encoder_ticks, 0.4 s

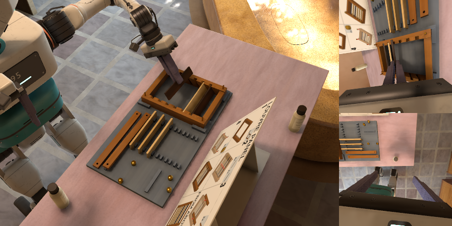R joints 151 30 -112 96 -38 99 -120, 349 -130 332, 0 0 -100, 0 -100 0, 128. L joints 125 108 -113 132 73 -74 -55, 408 435 101, 57 2 -82, -81 -13 -57, 6. Torso joints 240. Base. Camera 957 -227 1023, -41 45 -79, 77 64 -3
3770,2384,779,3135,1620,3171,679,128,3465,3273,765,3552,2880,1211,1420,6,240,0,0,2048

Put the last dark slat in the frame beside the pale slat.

3770,2383,779,3134,1619,3171,679,128,3450,3275,748,3545,2862,1241,1418,0,240,0,0,2048
